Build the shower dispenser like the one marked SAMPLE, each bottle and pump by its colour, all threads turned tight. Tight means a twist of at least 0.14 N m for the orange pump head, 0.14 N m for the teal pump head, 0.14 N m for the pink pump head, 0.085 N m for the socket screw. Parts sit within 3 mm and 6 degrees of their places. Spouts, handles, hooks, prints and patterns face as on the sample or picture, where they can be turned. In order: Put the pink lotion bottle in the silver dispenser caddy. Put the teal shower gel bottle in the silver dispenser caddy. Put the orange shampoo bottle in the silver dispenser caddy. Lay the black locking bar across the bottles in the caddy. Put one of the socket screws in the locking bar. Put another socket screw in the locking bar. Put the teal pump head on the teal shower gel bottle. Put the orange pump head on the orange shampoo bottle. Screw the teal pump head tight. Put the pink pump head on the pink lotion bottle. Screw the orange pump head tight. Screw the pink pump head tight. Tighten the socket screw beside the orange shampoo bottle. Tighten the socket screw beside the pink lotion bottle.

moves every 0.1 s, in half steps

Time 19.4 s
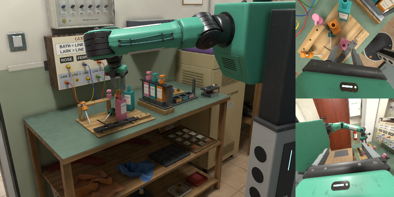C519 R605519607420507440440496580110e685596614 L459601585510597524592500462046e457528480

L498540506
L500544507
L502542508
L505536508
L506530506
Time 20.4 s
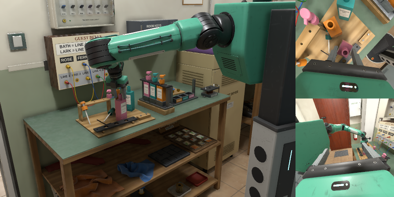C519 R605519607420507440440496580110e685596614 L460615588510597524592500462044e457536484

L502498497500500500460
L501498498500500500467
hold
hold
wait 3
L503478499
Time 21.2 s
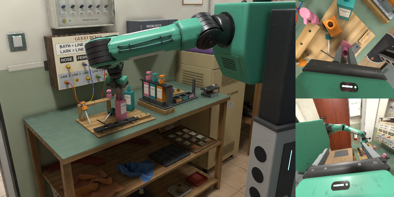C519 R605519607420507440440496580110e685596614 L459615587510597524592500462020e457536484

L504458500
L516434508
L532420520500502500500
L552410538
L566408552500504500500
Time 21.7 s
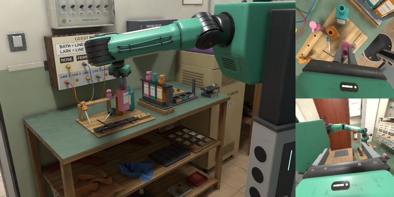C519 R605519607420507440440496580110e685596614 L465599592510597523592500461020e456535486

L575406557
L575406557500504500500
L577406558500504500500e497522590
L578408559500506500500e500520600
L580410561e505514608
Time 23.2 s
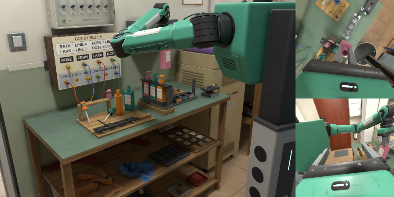C519 R605519607420507440440496580110e685596615 L527556642513597522587500451020e471539559

L577568558
L582574562500504500500
L584578565500504500500
L582580564503504499500
L582580564503504499500
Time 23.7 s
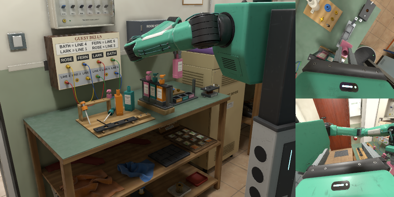C519 R605519607420507440440496580110e685596615 L547576659513597521585500448020e486548575

L581580563501504498500
L579578562501504498500
L570574554500504500500
L556566543502504501500
L532556525
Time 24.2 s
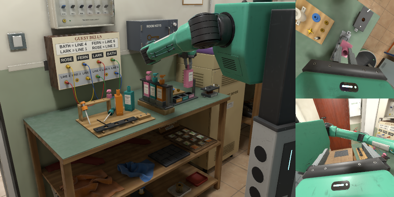C519 R605519608420507440440496580110e685596615 L567596675514597521583500444020e505554587

L512544510
L500524500
hold
L498498496
hold
hold
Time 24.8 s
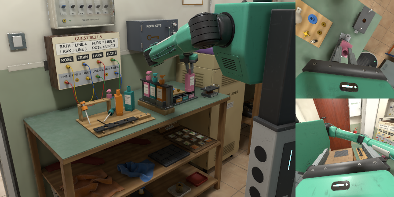C519 R605519607420507440440496580110e685596615 L569602676514597521583500444020e508557587

hold
L497498498
L495498497
hold
L498496496
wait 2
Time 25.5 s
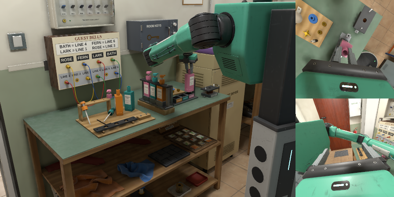C519 R605519607420507440440496580110e685596615 L568602676514597521583500444020e507557587

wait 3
L499504502
L497514505
L498524503
L498530499
L499532497
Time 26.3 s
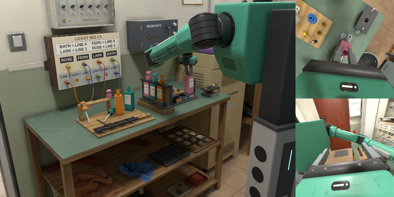C519 R605519607420507440440496580110e685596615 L568607677514597521583500444020e508559587

L498532496
L498528496
L499522497
L499510497
L499502497
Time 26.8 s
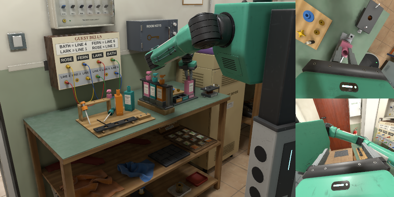C519 R605519607420507440440496580110e685596615 L568614677514597521583500444020e509561586

hold
hold
L499500497500500500522
hold
hold
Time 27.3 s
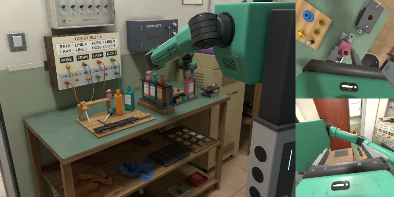C519 R605519607420507440440496580110e685596615 L567614677514597521583500444042e509562586

hold
hold
hold
L497480493
L493462488
L490452486500498500500
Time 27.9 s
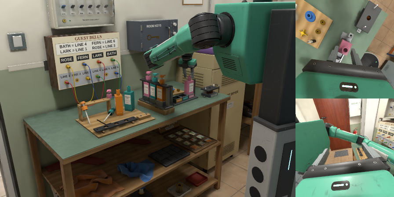C519 R605519607420507440440496580110e685596615 L567610676514597521583500444042e508560586

L485454483500496500500
L473458478502490501500
L457466470503482502504e465500477
L437466457502470504500
L417462444504460505500
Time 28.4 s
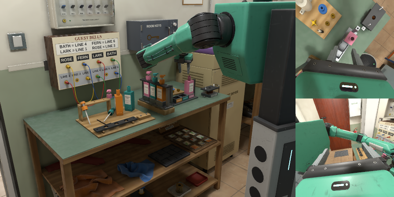C519 R605519607420507440440496580110e685596614 L556600669508596525591503460046e498558581

L402458435508454505500
L393460429508450505500
L390460427508448505500
L390462427508448505500
L390462427510448506500
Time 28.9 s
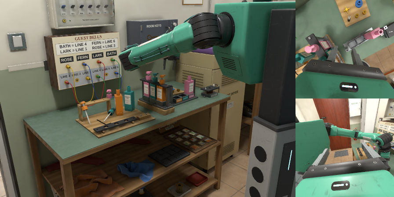C519 R605519607420507440440496580110e685596614 L528589651490594534600509504046e478556562

L390462427510448506500
L391464428510448506500
L398470430508452505500
L409482437511456505500
L418498446511462505500
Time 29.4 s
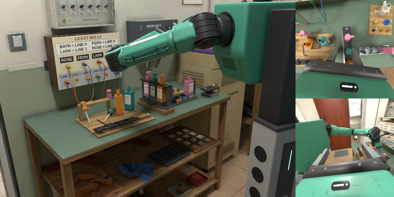C519 R605519607420507440440496580110e685596614 L501583633471589535588510547046e465552541

L420524447514464504500
L415548443517462504500
L416560442519464503500
L424558449519468503500
L438552460515474502500
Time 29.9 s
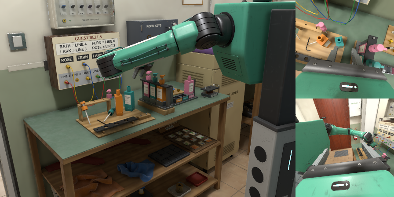C519 R605519607420507440440496580110e685596614 L480596620458583537569502572046e460554519

L454542475511480502500
L468536491506488502500
L476532504
L488520504
hold
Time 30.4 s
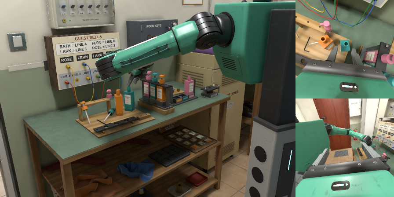C519 R605519607420507440440496580110e685596614 L473604619455581537564500577046e460556513

L503498499
L503496499
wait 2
L503498499
L504496500
hold
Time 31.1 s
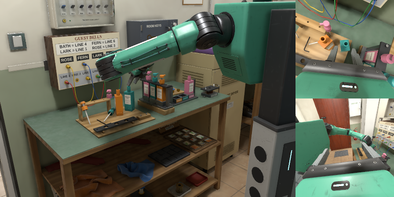C519 R605519607420507440440496580110e685596614 L473604619454581537564500577046e460556513

hold
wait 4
L498508503
L492518509
L487526513
L485528516
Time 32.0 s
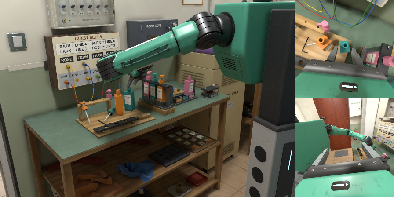C519 R605519607420507440440496580110e685596614 L472607621454581537564500577046e460557514

L486528515502498501500
L487526513
L487522509
L490518508
L495510504
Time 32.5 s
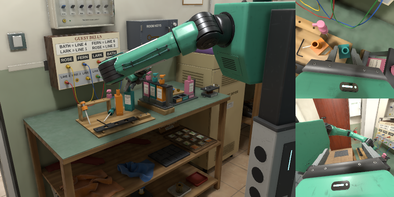C519 R605519607420507440440496580110e685596614 L468614624454581537563500578046e462560516

hold
L501496498
L501496498500500500460
L501496498500500500460
L501498498500500500460
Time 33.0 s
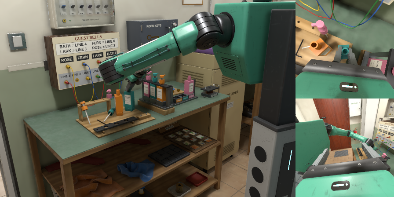C519 R605519607420507440440496580110e685596614 L467615625454581537563500578020e462560516

hold
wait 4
L503480499
L504460500501502498500
L510430504500506500500e490472505
L521410508500512500500e488466511
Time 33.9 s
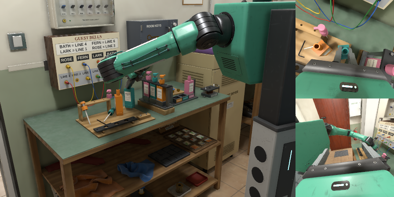C519 R604519607420507440440496580110e685596614 L468608625455581538564500576020e461557516

L536394518500522500500
L549386524500530500500
L557378529502536501500
L560382529502538501500
L562382530500538500500
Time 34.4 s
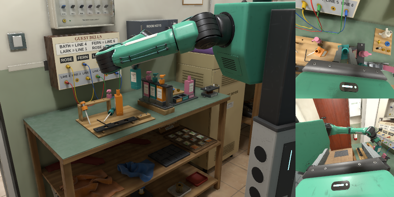C519 R605519607420507440440496580110e685596614 L480579632467581549582500557020e458549522

L563384531500540500500
L569390532500542500500e500466548
L573396535502546501500
L577414535502548501500
L577440535500548500500
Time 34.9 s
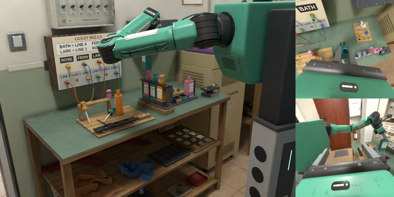C519 R605519607420507440440496580110e685596614 L498551641488581557598500521020e459540535

L582468536500552500500
L585488538501554498500
L583510537501552498500
L583524537503552499500
L584536535502552501500
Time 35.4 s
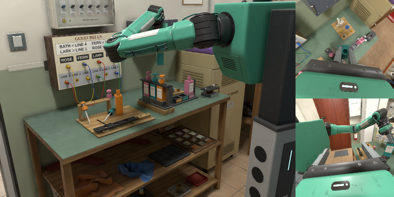C519 R605519607420507440440496580110e685596614 L519550651516581556596500473020e465542547

L586542533500554500500
L587542534500556500500
L587542534500556500500
L586542533500556500500
L584544532501556498500
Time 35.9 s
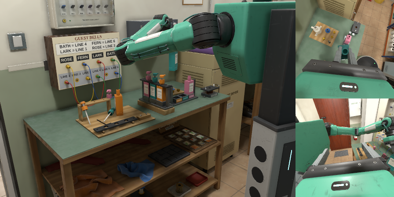C519 R605519607420507440440496580110e685596614 L542562661541582541571499430020e475549562

L578554531503550499500
L569570525502544501500
L549592517502532501500
L526610507500518500500
L509612501500508500500
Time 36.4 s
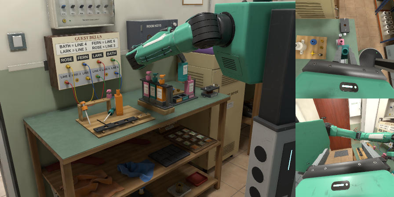C519 R605519608420507440440496580110e685596614 L557584667553581525543499410020e487558571

L501596498
L499572497
L499548497
L499522497
L499508497
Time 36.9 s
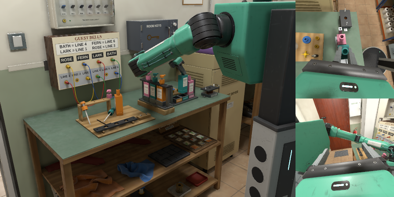C519 R605519607420507440440496580110e685596614 L557602667553581524542500409020e489565568

hold
hold
hold
hold
L499496497
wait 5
L502508497
L504518498
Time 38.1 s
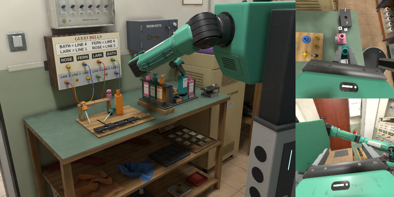C519 R605519607420507440440496580110e685596614 L557603667553581524542500409020e489566568

L503526499
L501528498
L499530497
L499530497
L499526497
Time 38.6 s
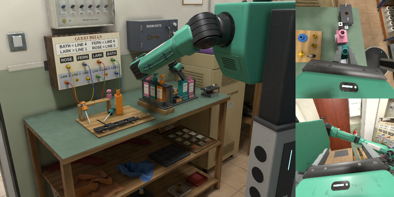C519 R605519607420507440440496580110e685596614 L557611667553581524542500409020e491569567

L501522498
hold
L501502498
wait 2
L499498497500498500522
hold
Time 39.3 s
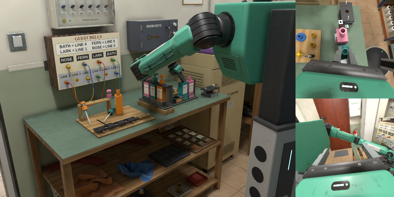C519 R605519607420507440440496580110e685596614 L557614667553581524542500409025e492570567

L499498497500500500500
hold
hold
hold
L493484493
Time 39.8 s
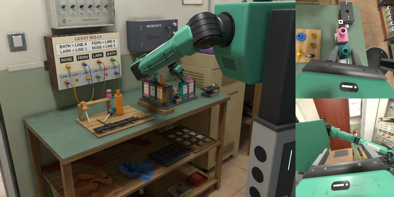C519 R605519607420507440440496580110e685596614 L557614667553581524542499409042e492570567

L481468488500498500500
L464454479499492502500
L448446467495482504500
L432442454488464507500
L420444444485450509504
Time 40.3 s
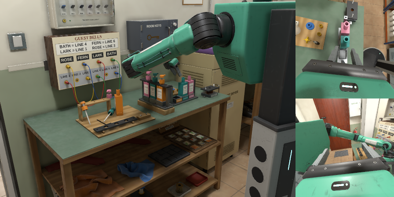C519 R605519607420507440440496580110e685596614 L544601659544585529559497419042e482565560

L412446437481440511500
L407444434481436511500
L405446433481434511500
L405450430484436511500
L402454430485434512500
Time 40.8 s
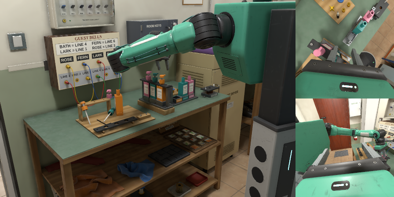C519 R605519607420507440440496580110e685596614 L519588642516593534594496466046e467554544

L405466430488432511500
L405488433496432510500
L402508430504432509500
L400522429510430511500
L397528427514428511500
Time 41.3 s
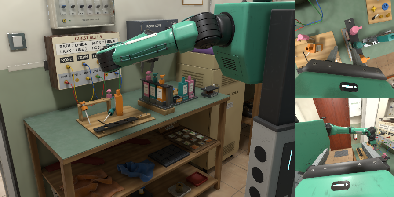C519 R605519607420507440440496580110e685596614 L493588624486592537596504528046e459549524

L399532428515430510500
L399534428518430509500
L405534430518434509500
L412532434515438510500
L425530447513448509500
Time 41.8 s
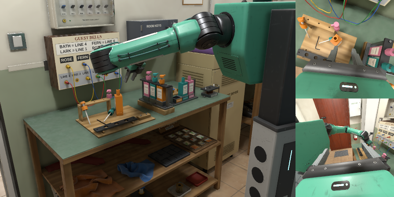C519 R605519607420507440440496580110e685596614 L468597607457584533564502577046e457546503

L438530463512460508500
L457532482507476504500
L472528496502488501500
L487516501
hold
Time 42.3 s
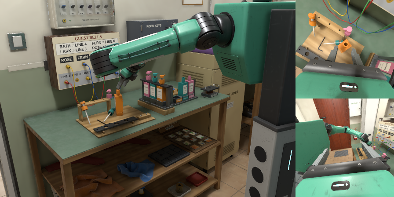C519 R604519607420507440440496580110e685596614 L459604603450582529551500586046e457547499

hold
hold
hold
L503498499
L504498500
hold
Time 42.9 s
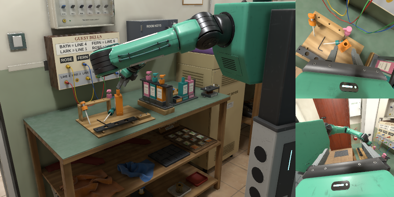C519 R605519607420507440440496580110e685596614 L459604604450582529551500586046e457547499

hold
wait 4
L498508503502500501500
L490518508
L486526510
L484528511
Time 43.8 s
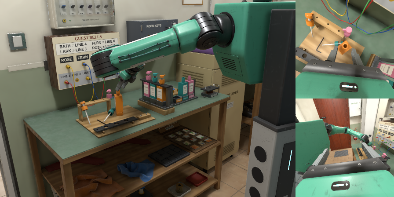C519 R605519607420507440440496580110e685596614 L457608606450581530551500586046e457549500

L485528512
L485526509501500503500e501508513
L486522507
L490516505
L495508504
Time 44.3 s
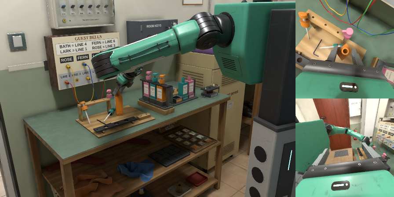C519 R605519607420507440440496580110e685596615 L453614608449581530551500586046e458551502

hold
L503498499
L502498497500500500460
L502498497500500500460
L503498499500500500464
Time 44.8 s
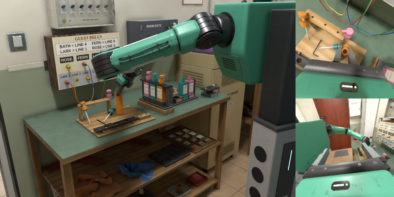C519 R605519607420507440440496580110e685596615 L453615608449581530551500586021e458551503

hold
hold
hold
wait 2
L501480498
L504460500
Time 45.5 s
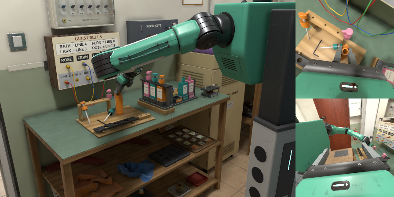C519 R604519607420507440440496580110e685596615 L453613608449581530551500586020e458551503

L513434506500504500500
L527420513500510500500
L549408524500516500500
L567404533500522500500
L574402540502526501500
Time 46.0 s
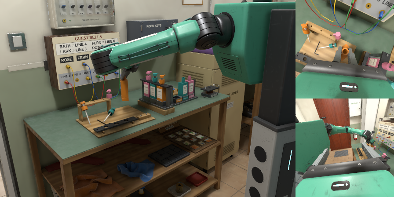C519 R605519607420507440440496580110e685596615 L463591614454581536562500579020e457547506

L577400542502528501500
L578400541500528500500e501488558
L578402541500526500500e503488566
L578402541500526500500e504486569
L578406541500528500500
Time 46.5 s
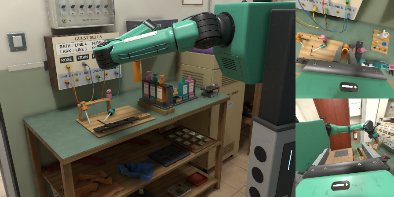C519 R605519607420507440440496580110e685596614 L483566625464581546579500561020e457544520

L575410538500526500500
L572422536501524498500
L572440536501524498500
L577462540500526500500
L588486544502530501500
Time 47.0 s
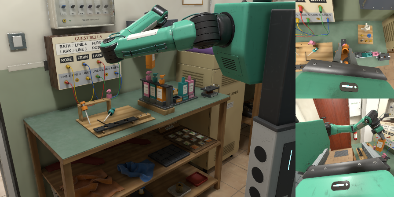C519 R605519607420507440440496580110e685596614 L503551636476582553591500541020e461541539

L596506550502534501500
L600528552501536498500
L597548548501534498500
L594566546500532500500
L592572545500532500500
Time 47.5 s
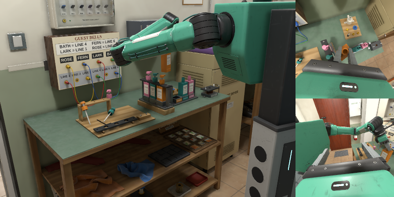C519 R605519607420507440440496580110e685596615 L528562650493582557599500512020e470548554

L587578542501530498500
L576582537501526498500e534538529
L558596528500520500500
L537608516500514500500
L520608506
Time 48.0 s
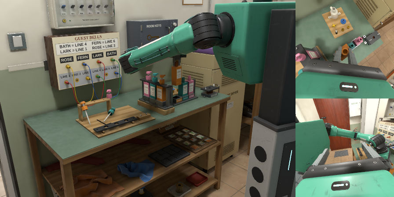C519 R605519607420507440440496580110e685596615 L544587658505582558600500492020e478559560

L506596499
L499572497500500500500
L498548496
L499524497
hold
